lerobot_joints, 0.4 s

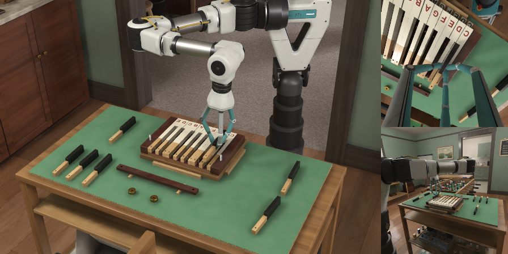R joints 90 73 -86 131 90 -96 -1, 441 -333 95, -3 -6 -100, 51 86 -7, 7, tips 0 -14 199, 5 6 197, -4 6 197. Torso joints 341. Base. Camera 1845 -456 1072, -84 2 -54, 4 100 -3
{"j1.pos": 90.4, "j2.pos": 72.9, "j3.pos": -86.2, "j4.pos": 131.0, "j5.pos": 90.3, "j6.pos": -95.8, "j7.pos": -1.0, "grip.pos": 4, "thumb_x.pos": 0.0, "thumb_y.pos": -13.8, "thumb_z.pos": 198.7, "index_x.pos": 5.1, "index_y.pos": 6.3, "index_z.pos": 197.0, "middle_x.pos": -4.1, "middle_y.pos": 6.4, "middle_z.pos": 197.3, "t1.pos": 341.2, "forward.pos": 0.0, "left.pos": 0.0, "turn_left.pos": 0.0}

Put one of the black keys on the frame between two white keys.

{"j1.pos": 89.1, "j2.pos": 73.4, "j3.pos": -87.1, "j4.pos": 131.3, "j5.pos": 88.6, "j6.pos": -93.8, "j7.pos": -0.9, "grip.pos": 0, "thumb_x.pos": 0.0, "thumb_y.pos": 1.7, "thumb_z.pos": 193.2, "index_x.pos": -6.7, "index_y.pos": -3.7, "index_z.pos": 191.1, "middle_x.pos": 7.9, "middle_y.pos": -5.6, "middle_z.pos": 190.3, "t1.pos": 341.1, "forward.pos": 0.0, "left.pos": 0.1, "turn_left.pos": 0.0}
